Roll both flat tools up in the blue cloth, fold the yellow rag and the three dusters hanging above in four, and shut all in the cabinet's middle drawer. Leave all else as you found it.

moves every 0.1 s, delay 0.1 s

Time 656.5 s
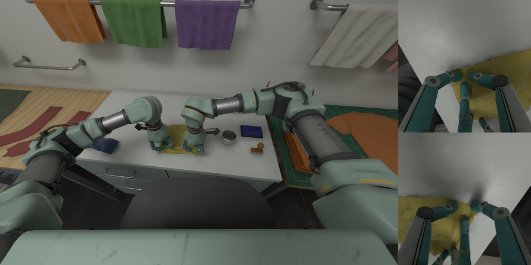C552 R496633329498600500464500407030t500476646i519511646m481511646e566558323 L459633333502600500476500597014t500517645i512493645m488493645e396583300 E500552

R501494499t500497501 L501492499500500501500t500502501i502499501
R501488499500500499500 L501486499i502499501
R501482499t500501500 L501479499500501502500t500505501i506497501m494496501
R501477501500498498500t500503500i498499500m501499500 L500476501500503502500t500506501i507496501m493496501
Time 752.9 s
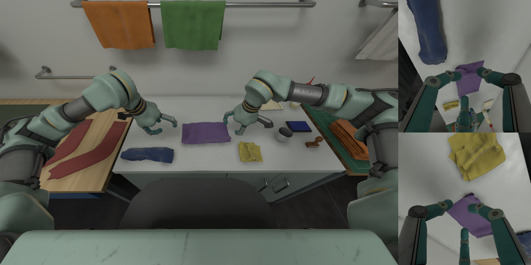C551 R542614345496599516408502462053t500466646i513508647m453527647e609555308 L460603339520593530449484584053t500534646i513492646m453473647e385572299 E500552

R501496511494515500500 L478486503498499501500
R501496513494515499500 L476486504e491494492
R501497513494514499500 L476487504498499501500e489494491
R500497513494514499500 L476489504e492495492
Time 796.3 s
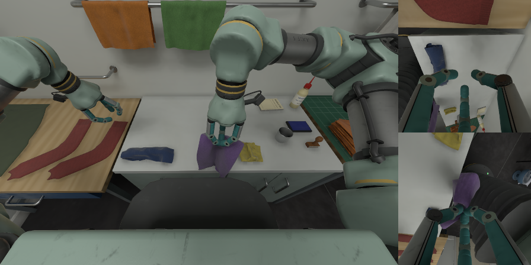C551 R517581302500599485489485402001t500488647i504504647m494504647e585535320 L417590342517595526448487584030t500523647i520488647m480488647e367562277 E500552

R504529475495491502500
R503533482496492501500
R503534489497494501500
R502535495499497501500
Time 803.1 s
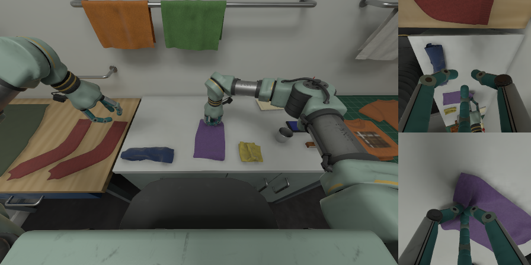C551 R521626369500599511499511401001t500488647i504504647m494504647e579555323 L421586346518595525450487586030t500523647i520488647m480488647e369558282 E500552

R501499499
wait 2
R501500500499500500500
R501502500498501500500
R501504500497501500500
R501505500496501500500
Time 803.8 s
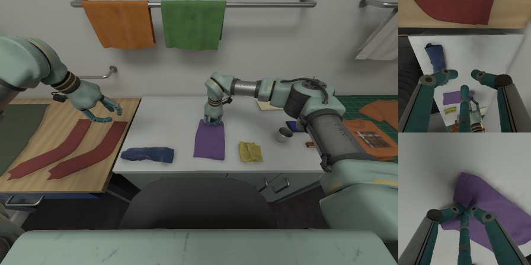C551 R521627369500600510498510400001t500488647i504504647m494504647e578556323 L421586346518595525450487586030t500523647i520488647m480488647e368558282 E500552

R501506501496501500500
R501506501496502500500
R501506501496502501500
R501506501496502501500
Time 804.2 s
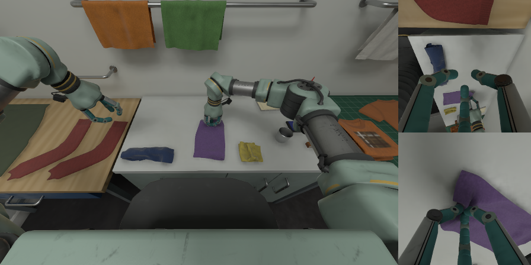C551 R521629370500600505497505400001t500488647i504504647m494504647e576557324 L421586346518595525450487586030t500523647i520488647m480488647e369558282 E500552

R501505501496501500500
R501504500497501500500
R501502500
R501501499499500500500
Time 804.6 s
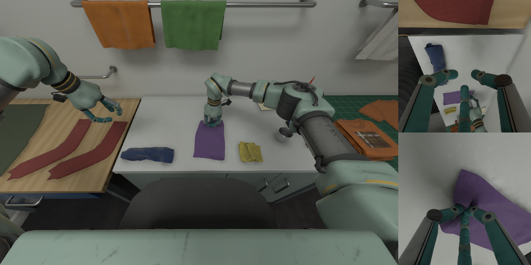C551 R521631370500600501495501400001t500488647i504504647m494504647e574558324 L421586346518595525450487586030t500523647i520488647m480488647e368558282 E500552

hold
R501501499
hold
hold
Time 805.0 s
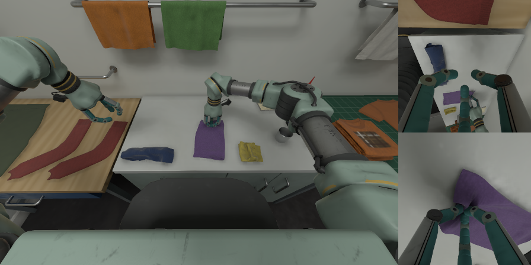C551 R521631370500600500495500400001t500488647i504504647m494504647e573558324 L421586346518595525450487586030t500523647i520488647m480488647e369558282 E500552

Rt500495498i505501500m498501499
hold
Rt500495499m498501500
Rt500491501
Rt500490501
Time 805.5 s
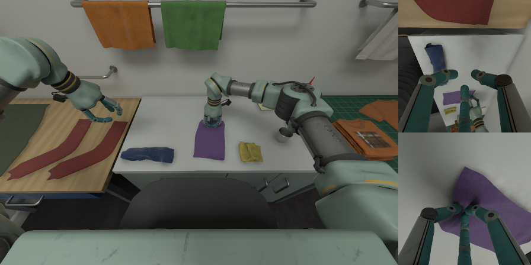C551 R521632370500600500495500400008t500482646i507505646m492505646e573558324 L421586346518595525450487586030t500523647i520488647m480488647e369558282 E500552

Rt500492501
Ri501500500
hold
hold
Rt500489500
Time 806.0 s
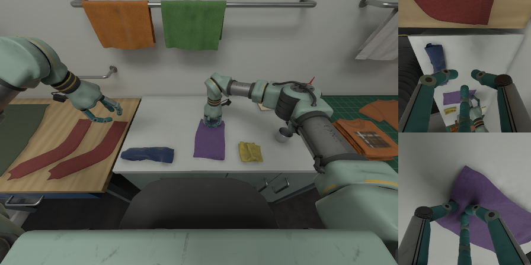C551 R521631370500600500495500400013t500475646i508505646m492505647e573558324 L421586346518595525450487586030t500523647i520488647m480488647e369558282 E500552

hold
Rt500489500
Rt500490500
hold
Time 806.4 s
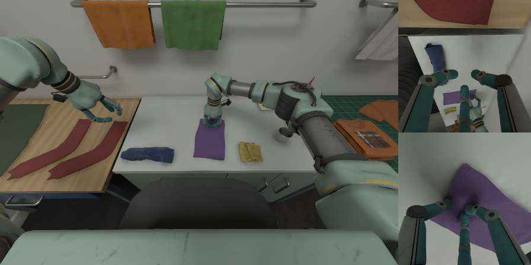C551 R521632370500600500495500400022t500462646i508505646m492505646e573558324 L421586346518595525450487586030t500523647i520488647m480488647e369558282 E500552

hold
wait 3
Lt500503499i498502500m502501500
hold
Lt500504500m502501501
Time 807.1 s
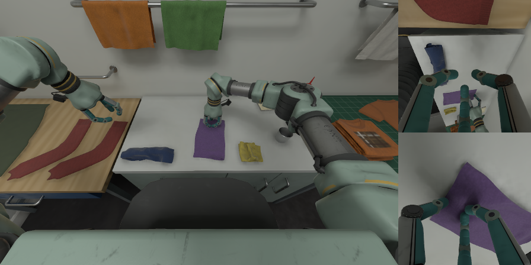C551 R521632370500600500495500400025t500457646i508505646m492505646e573558324 L421586346518595525450487586030t500525646i518489647m481489647e369558282 E500552

Lt500506500i498501500m502501500
Lt500506500i498501500m502501500
Lt500506500i498501500m502501500
Lt500507500i498501500m502501500
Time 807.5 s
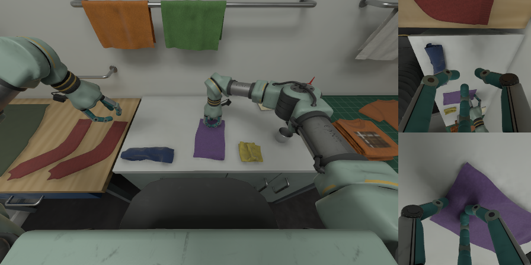C551 R521632370500600500495500400025t500457646i508505646m492505646e573558324 L421586346518595525450487586031t500532646i516491647m483490647e369558282 E500552

Lt500507500i498501500m502501500
Lt500507500i498501500m502501500
Lt500506500i498501500m502501500
Li498501500m502501500
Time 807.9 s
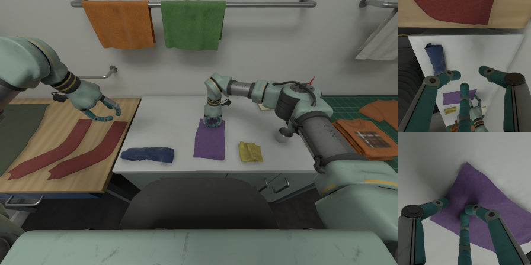C551 R521632370500600500495500400025t500457646i508505646m492505646e573558324 L421586346518595525450487586034t500541646i514492647m485491647e369558282 E500552

Li498501500m502501500
Li498501500m502501500
Li498501500m502501500
R501498499 L502499499i498501500m502501500
R501497499 L505501499i498501500m502501500
R501494499 L510503500499502500500i498501500m503502500
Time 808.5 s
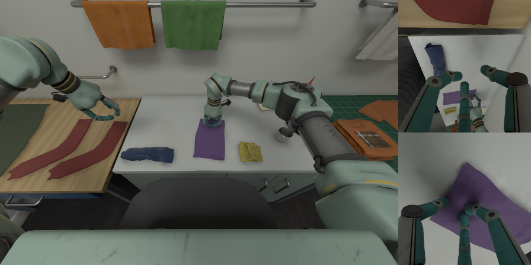C551 R521631370500600500495500400025t500457646i508505646m492505646e573558324 L421586346518595525450487586030t500543646i511494647m488493647e369558282 E500552

R502491499 L517507501499503501500i497501500
R503488498500501500500 L523510501498505501500i498501500m503501500
R504486497 L528513502498505501500
R504485496 L532514502497506501500
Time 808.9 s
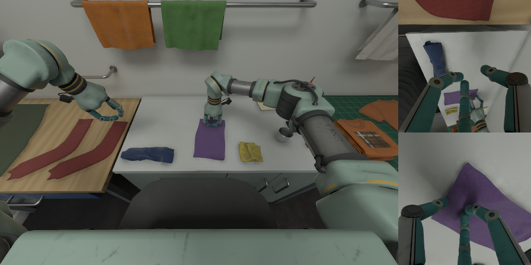C551 R521630370500600500495500400026t500457646i508505646m492505647e574557324 L425588347518596524452487587027t500543646i509495647m491494647e370560285 E500552

R504485495500501500500 L534516502497506501500e521515526
R505487495500501501500 L536516502497507501500m500501499
R506490494500502502500 L537517502497507501500
R507492492500502503500 L537517502497507501500
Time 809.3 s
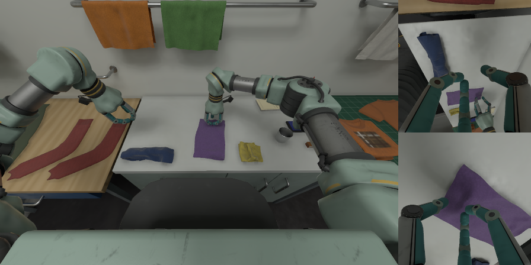C551 R518629368500600500497500400026t500457646i508505646m492505647e574558324 L433598344518597519457490590025t500543646i509495647m492495647e376568289 E500552

R508493490 L537517502497507501500
R510493489501501503500 L537516501497507501500
R510493487501501503500 L538516501497507501500
R511494486500502504500 L538515501496507502500
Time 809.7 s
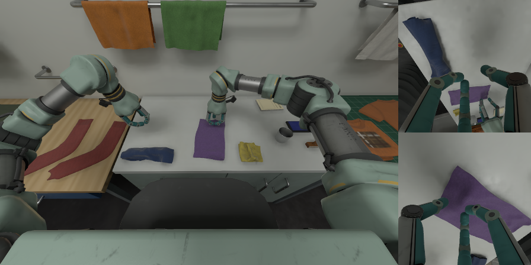C551 R519629366497600501494500400026t500457646i508505646m492505647e578559323 L443606346518597514465493593025t500543646i509495647m492496646e381574298 E500552

R511495484500501504500 L538515501497507502500
R511496483500501504500 L538515501497507501500
R511496483500501503500 L539515501498508501500
R510496483500502503500 L540514501498509501500e535515521
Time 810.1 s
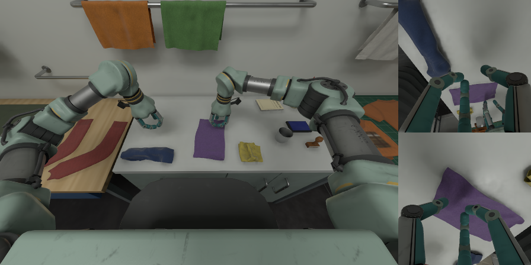C551 R522628361493600501493500400026t500457646i508505646m492505647e585560321 L455612347517598509473496596025t500543646i509495647m492496646e390577305 E500552

R508496483500502503500 L541513500499510502500
R507497484500502503500 L542512500499510502500
R504498485500501503500 L543511500499510502500
R503499486 L543511501499510502500
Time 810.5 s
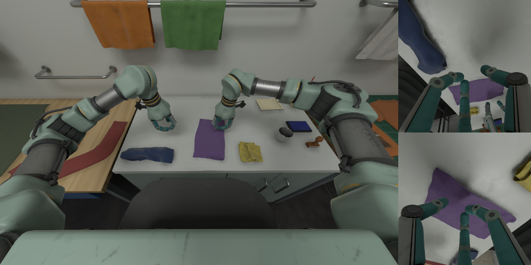C551 R526625355489599501491500400026t500457646i508505646m492505647e593559317 L470614346516599505483497598025t500543646i509495647m492496646e403578310 E500552

R501501486 L542511501499510501500
R501503486 L541512500499510501500
R500505486 L539513500499510501500e541514511
R500507486 L536514500500510502500
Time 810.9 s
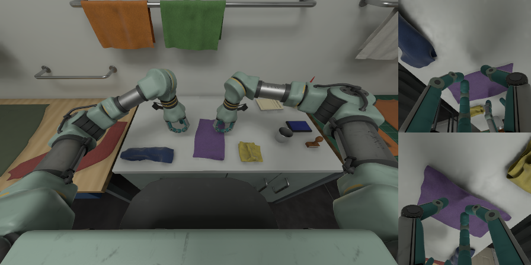C551 R526625351488599501491500400026t500457646i508505646m492505647e595560316 L483618346515599502494499600025t500543646i509495647m492496646e416581315 E500552

R500508487 L533516500500510502500
R500509487 L529516500500509501500
R500509488 L524518499499508501500
R500509489 L518519498
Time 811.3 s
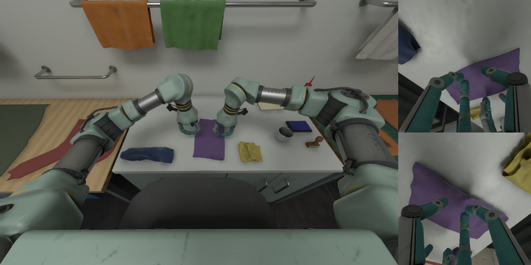C551 R526628348488599501491500400026t500457646i508505646m492505647e596561315 L493623347513599500504499600025t500543646i509495647m492496646e424584316 E500552

R500509491 L513519498500503500500
R500507492 L509518498
R499505494 L505514499
L503509499
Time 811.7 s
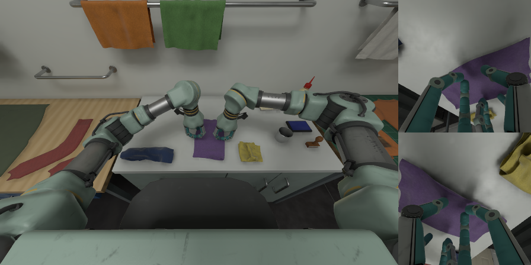C551 R526632344488599501491500400026t500457646i508505646m492505647e597564314 L498630346512599499509500600025t500543646i509495647m492496646e430590315 E500552

hold
hold
hold
hold
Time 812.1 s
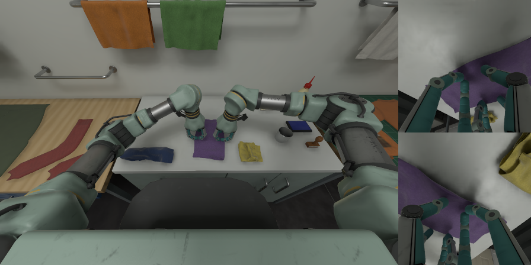C551 R526632344488599501491500400026t500457646i508505646m492505647e597564314 L499632346512599499509500600025t500543646i509495647m492496646e431591315 E500552

hold
hold
R499499499 L498499499
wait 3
R499498499 L499498499
hold
hold
R499500499 L499500499
R499501499 L499501499
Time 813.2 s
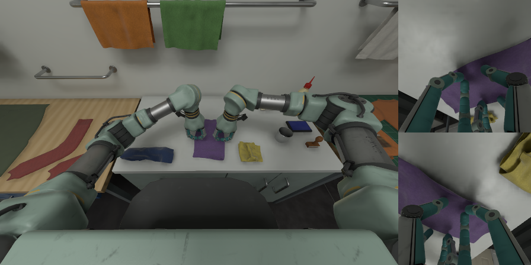C551 R526632344488599501491500400026t500457646i508505646m492505647e597564315 L498632346512599499509500600025t500543646i509495647m492496646e430591315 E500552

R499503498 L499503499
R500504498 L500503499
R500504499 L500504498
R500504499 L500504498
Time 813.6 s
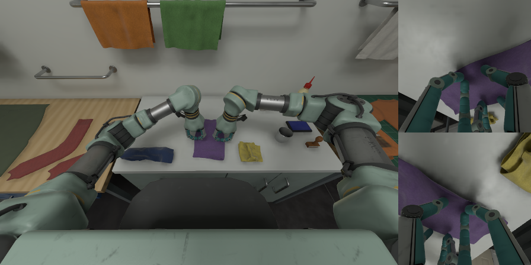C551 R526633344488599501491500400026t500457646i508505646m492505647e597565314 L498633347512599499509500600025t500543646i509495647m492496646e430592314 E500552

R500504499 L500505498
R499504499 L499504499
R499504499 L499503499
R499503499 L499503499
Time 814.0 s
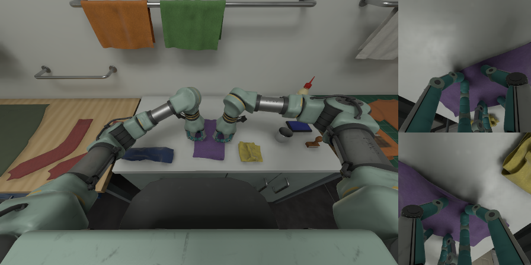C551 R526635344488599501491500400026t500457646i508505646m492505647e596566314 L498635346512599499509500600025t500543646i508495646m492496646e431593314 E500552

hold
hold
hold
Lt500496501
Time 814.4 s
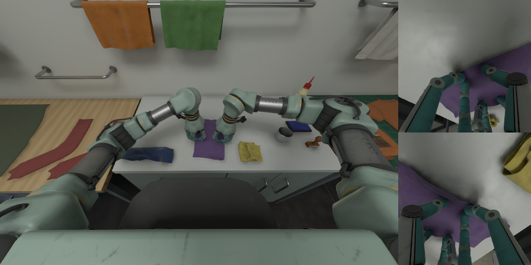C551 R526635344488599501491500400025t500457646i507504646m492505647e596566315 L498635347513599499509500600024t500542646i507496646m491496646e431593314 E500552

hold
Lt500496500
Lt500495500
Lt500495500
Lt500495500
Lt500495500
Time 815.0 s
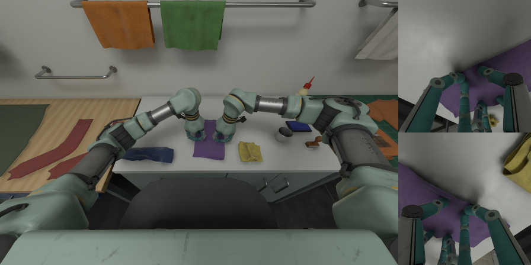C551 R526635344488599501491500400025t500457646i507504646m492505647e596566315 L498635347513599500509499600020t500537647i507496646m491496646e431593314 E500552

hold
hold
hold
hold
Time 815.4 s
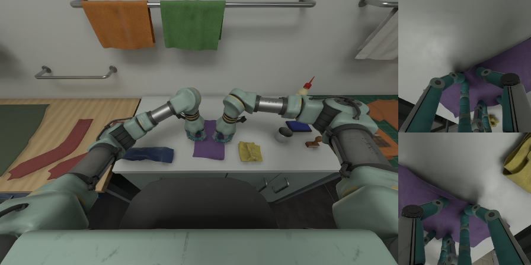C551 R526635344488599501491500400025t500457646i507504646m492505647e596566315 L498635347513599500509499600018t500533646i507495646m491495646e431593314 E500552

R500501499t500504501
Rt500502502
Rt500502502
Rt500502502
Rt500504501
Rt500505501
Rt500506500
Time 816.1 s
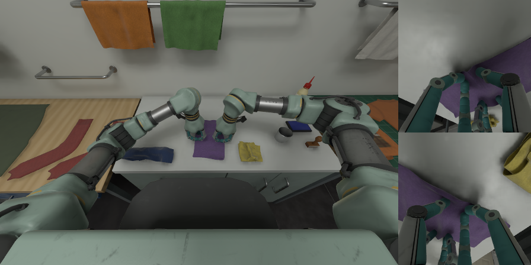C551 R526635345488599502491501400023t500461649i508505646m492505647e597566315 L498635347513599500509499600017t500533646i507495646m491495646e431593314 E500552

Rt500506500
Rt500506500
Rt500506500
Rt500506500
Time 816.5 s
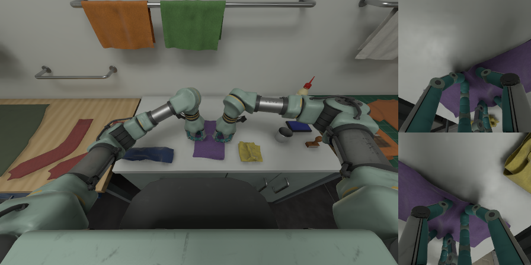C551 R526635345488599502491501400019t500467649i508505646m492505647e597566315 L498635347513599500509499600017t500532646i507495646m491495646e431593314 E500552

Rt500506499
Rt500506499
Rt500506499
Rt500506500
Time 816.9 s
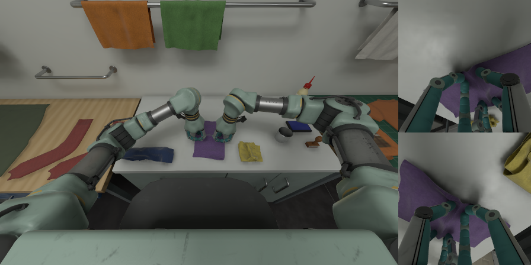C551 R526635345488599502491501400015t500472648i508505646m492505647e597566315 L498635347513599500509499600017t500532646i507495646m491495646e431593314 E500552

Rt500505500
Rt500506499 Lt500497501
hold
Lt500497501
